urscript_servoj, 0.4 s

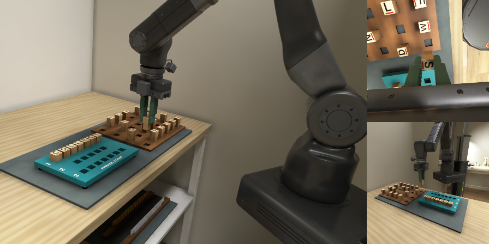R joints -37 40 93 0 46 -81, 471 229 106, 0 0 -100, -88 -47 0, 19. Torso joints 470. Base. Camera -258 613 403, 77 -54 -34, -53 -84 13
servoj([-0.6477, 0.6953, 1.6317, -0.0023, 0.8114, -1.4068])
rq_move(211)
set_torso([0.470])
set_base([0.000, 0.000, 0.0000])

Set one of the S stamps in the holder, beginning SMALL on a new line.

servoj([-0.7415, 0.6995, 1.5903, -0.0053, 0.8524, -0.6818])
rq_move(255)
